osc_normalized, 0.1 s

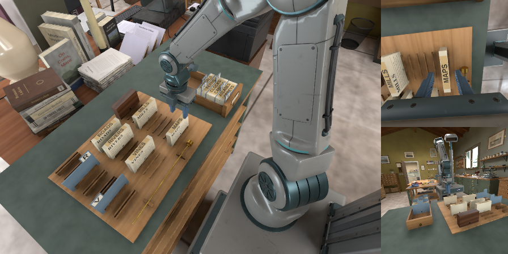R 446 -123 134, 1 0 -100, -100 2 -1, 44. Base. Camera 156 260 697, 32 -50 -81, -86 -52 -2

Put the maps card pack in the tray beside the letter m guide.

[-0.006, 0.027, 0.000, -0.004, 0.010, 0.010, 0.20, 0.000, 0.000, 0.000]
